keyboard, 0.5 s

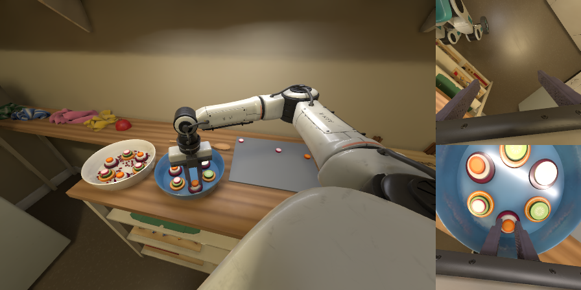R -87 446 347, 0 100 0, 96 0 27, 27. L -487 104 -221, 0 100 0, -73 0 -68, 128. Base. Head -43 38. Camera 1339, 0 61 79, 100 0 0

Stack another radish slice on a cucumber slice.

R> r17 w1 z4
